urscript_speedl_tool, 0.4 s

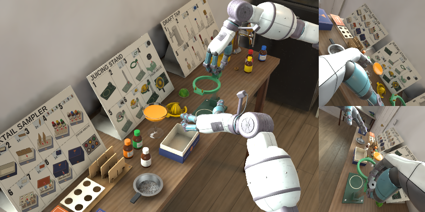R 244 948 1428, 1 100 0, -81 1 -59, 23, tips 21 36 153, 34 78 154, 9 81 154. L 153 923 1117, -12 35 93, 92 -31 23, 119, tips 21 13 152, 30 -130 154, 6 -130 154. Base. Camera 1163, 0 63 78, 100 0 0

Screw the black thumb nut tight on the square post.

speedl(in_tool([0.001, 0.002, 0.001, 0.02, -0.01, 1.75]), a=5) # right
rq_move(238) # right
set_thumb([0.004, 0.025, -0.008]) # right
set_index([-0.001, -0.012, -0.004]) # right
set_middle([-0.002, -0.013, -0.006]) # right
speedl(in_tool([0.000, 0.000, 0.000, 0.00, 0.00, 0.00]), a=5) # left
rq_move(0) # left
set_thumb([0.000, 0.000, 0.000]) # left
set_index([0.000, 0.000, 0.000]) # left
set_middle([0.000, 0.000, 0.000]) # left
set_base([0.000, 0.000, 0.000])
